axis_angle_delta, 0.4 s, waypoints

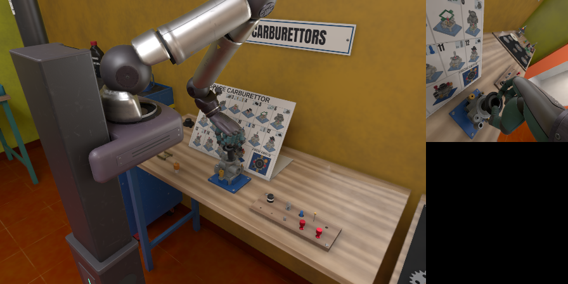R 386 -54 142, -3 2 -100, 26 -97 -2, 9, tips 18 30 107, 18 62 108, 7 45 62, -10 43 56, -22 42 51. Base. Camera -316 -592 657, 66 58 -48, 65 -76 -2

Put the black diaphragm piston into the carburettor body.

position: -0.1 0.0 -0.8; rotation: 0.66 0.75 0.00 5.7; gripper: 0.0; thumb: 0.0 0.3 -0.2; index: 0.1 -0.6 -0.3; middle: 0.0 0.0 0.0; ring: 0.0 0.0 0.0; little: 0.1 -0.1 0.1
base: 0.0 0.0 0.0
